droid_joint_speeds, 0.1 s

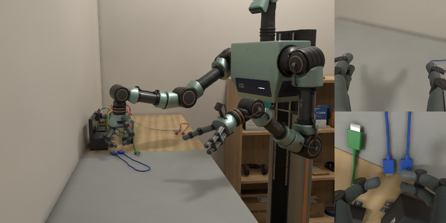R joints 54 -4 49 -7 -102 -7, 667 -215 830, 2 -8 -100, 99 16 1, 30, tips 0 -24 130, 12 23 130, -12 23 131. L joints -9 -1 137 0 -62 90, 532 236 940, 91 0 -41, 0 -100 0, 126, tips 0 75 145, 12 -74 147, -12 -74 147. Torso joints 641. Base. Camera 1064 1163 1228, -41 -90 -17, -91 42 -1

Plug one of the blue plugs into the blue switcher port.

[-0.02, 0.00, 0.01, 0.00, 0.00, 0.00, 0.76, 0.000, 0.000, 0.000, 0.000, 0.000, 0.000, 0.000, 0.000, 0.000, 0.00, -0.02, 0.00, -0.01, 0.00, -0.02, 0.00, 0.000, 0.000, 0.000, 0.000, 0.000, 0.000, 0.000, 0.000, 0.000, 0.000, 0.000, 0.000, 0.00]
